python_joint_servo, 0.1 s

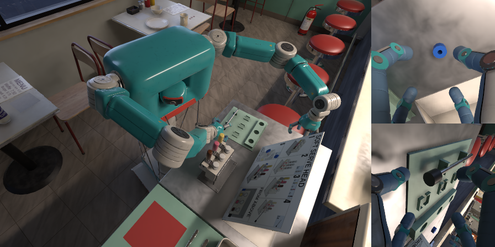R joints 96 13 -115 106 -25 -17 148, 281 153 911, -6 81 -58, 46 54 71, 74, tips 0 -44 123, 44 0 123, 0 44 123, -44 0 123. L joints 70 59 -70 69 -90 82 54, 555 391 952, 1 -1 -100, 86 50 0, 65, tips 0 39 123, 39 0 123, 0 -39 123, -39 0 123. Torso joints 492. Base. Camera 578 -403 1699, -44 43 -79, 66 75 4
right.servo_j([1.671, 0.234, -2.008, 1.857, -0.442, -0.294, 2.579])
right.gripper.move(0.074)
right.move_thumb(0.000, -0.044, 0.123)
right.move_index(0.044, 0.000, 0.123)
right.move_middle(0.000, 0.044, 0.123)
right.move_ring(-0.044, 0.000, 0.123)
left.servo_j([1.222, 1.035, -1.222, 1.210, -1.571, 1.435, 0.939])
left.gripper.move(0.065)
left.move_thumb(0.000, 0.039, 0.123)
left.move_index(0.039, 0.000, 0.123)
left.move_middle(0.000, -0.039, 0.123)
left.move_ring(-0.039, 0.000, 0.123)
torso.move(0.492)
base.move(0.000, 0.000, 0.000)

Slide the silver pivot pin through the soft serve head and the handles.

right.servo_j([1.671, 0.235, -2.008, 1.858, -0.442, -0.294, 2.578])
left.servo_j([1.198, 0.963, -1.237, 1.100, -1.593, 1.390, 1.046])
left.move_index(0.040, 0.000, 0.123)
